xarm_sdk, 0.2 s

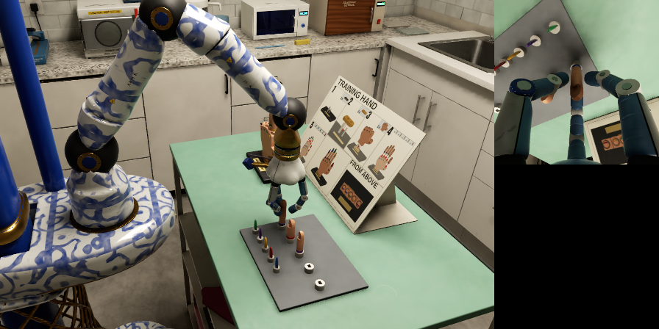R 482 -102 76, 0 1 -100, 86 52 1, 24, tips 0 -20 147, 18 10 147, -17 10 147. Base. Camera 133 -892 715, 26 82 -52, 95 -30 1
arm.set_servo_cartesian([481.5, -102.2, 76.4, 179.5, -0.5, 121.1])
arm.set_gripper_position(146)
arm.move_thumb(0.0, -20.0, 146.5)
arm.move_index(17.8, 10.1, 146.7)
arm.move_middle(-17.3, 10.5, 146.6)
base.move(0.0, 0.0, 0.0)

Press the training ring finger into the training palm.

arm.set_servo_cartesian([481.6, -102.2, 76.5, 179.5, -0.4, 121.1])
arm.set_gripper_position(94)
arm.move_thumb(0.0, -15.0, 146.5)
arm.move_index(12.8, 8.1, 146.7)
arm.move_middle(-13.3, 7.5, 146.6)
base.move(-0.1, 0.0, 0.0)
